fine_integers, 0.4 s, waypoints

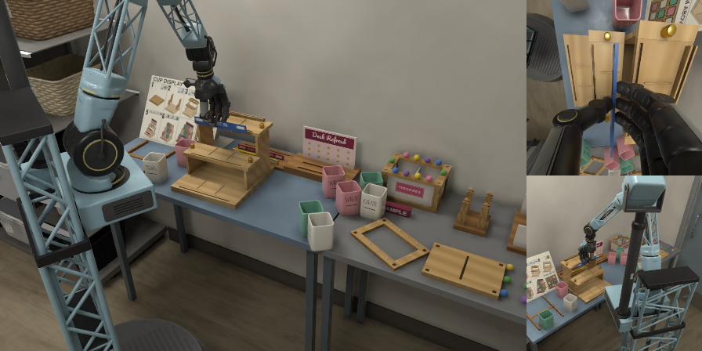R 547 255 271, 12 3 -99, 87 48 12, 0, tips 0 -13 175, 30 9 178, 0 9 178, -30 10 177. Base. Camera -137 -1249 1020, 43 74 -52, 85 -52 -3
54686,25527,27069,15582,26232,1402,0,0,-1273,17455,3034,921,17762,0,928,17804,-3034,971,17750,0,0,0

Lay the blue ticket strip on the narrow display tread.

51641,24237,19741,15529,26411,1167,0,0,919,16356,3034,-223,17221,0,-430,17141,-3034,-170,17211,-3,4,1
